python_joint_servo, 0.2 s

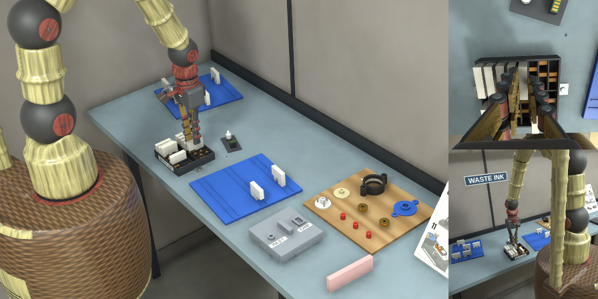R joints 0 7 40 108 3 24 9, 463 5 65, 0 2 -100, -21 -98 -2, 11. Torso joints 250. Base. Camera -620 -1279 1171, 56 60 -57, 68 -73 -9
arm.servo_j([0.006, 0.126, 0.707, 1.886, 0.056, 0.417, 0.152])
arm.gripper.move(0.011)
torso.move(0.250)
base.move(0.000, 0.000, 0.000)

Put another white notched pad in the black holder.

arm.servo_j([0.006, 0.121, 0.707, 1.890, 0.053, 0.417, 0.154])
arm.gripper.move(0.044)
